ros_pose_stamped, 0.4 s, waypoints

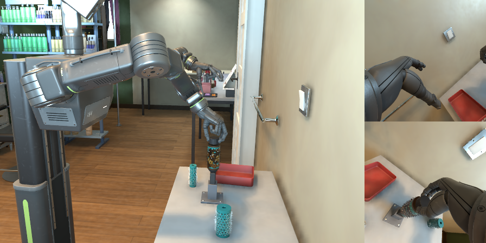R 517 84 232, 0 0 -100, 100 -4 0, 25, tips 13 21 104, 20 58 105, 5 60 105, -9 33 52, -17 33 47. L 473 347 389, 39 -27 -88, -89 15 -43, 81, tips 13 11 103, 20 -89 104, 5 -89 105, -8 -34 56, -18 -33 50. Base. Camera 600 -982 573, -18 95 -25, 98 18 1
right_pose: {position: {x: 0.5169, y: 0.0842, z: 0.2321}, orientation: {x: -0.720, y: -0.694, z: 0.000, w: 0.000}}
right_gripper: {position: 0.0248}
right_thumb: {thumb_x: 0.0135, thumb_y: 0.0213, thumb_z: 0.1043}
right_index: {index_x: 0.0199, index_y: 0.0577, index_z: 0.1048}
right_middle: {middle_x: 0.0045, middle_y: 0.0599, middle_z: 0.1052}
right_ring: {ring_x: -0.0085, ring_y: 0.0334, ring_z: 0.0525}
right_little: {little_x: -0.0174, little_y: 0.0330, little_z: 0.0470}
left_pose: {position: {x: 0.4734, y: 0.3467, z: 0.3895}, orientation: {x: -0.608, y: 0.757, z: -0.232, w: 0.069}}
left_gripper: {position: 0.0806}
left_thumb: {thumb_x: 0.0127, thumb_y: 0.0106, thumb_z: 0.1032}
left_index: {index_x: 0.0198, index_y: -0.0889, index_z: 0.1043}
left_middle: {middle_x: 0.0053, middle_y: -0.0895, middle_z: 0.1053}
left_ring: {ring_x: -0.0084, ring_y: -0.0338, ring_z: 0.0557}
left_little: {little_x: -0.0177, little_y: -0.0330, little_z: 0.0500}
base: {forward: 0.0000, left: 0.0000, turn_left: 0.000}

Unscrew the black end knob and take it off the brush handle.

right_pose: {position: {x: 0.5160, y: 0.0828, z: 0.2324}, orientation: {x: -0.379, y: -0.925, z: 0.002, w: 0.001}}
right_gripper: {position: 0.0094}
right_thumb: {thumb_x: 0.0141, thumb_y: 0.0407, thumb_z: 0.0982}
right_index: {index_x: 0.0188, index_y: 0.0499, index_z: 0.1030}
right_middle: {middle_x: 0.0046, middle_y: 0.0488, middle_z: 0.1015}
right_ring: {ring_x: -0.0085, ring_y: 0.0333, ring_z: 0.0502}
right_little: {little_x: -0.0175, little_y: 0.0331, little_z: 0.0443}
left_pose: {position: {x: 0.4734, y: 0.3458, z: 0.3897}, orientation: {x: -0.607, y: 0.757, z: -0.232, w: 0.069}}
left_thumb: {thumb_x: 0.0127, thumb_y: 0.0103, thumb_z: 0.1033}
left_middle: {middle_x: 0.0048, middle_y: -0.0895, middle_z: 0.1053}
left_ring: {ring_x: -0.0085, ring_y: -0.0340, ring_z: 0.0557}
left_little: {little_x: -0.0174, little_y: -0.0331, little_z: 0.0500}
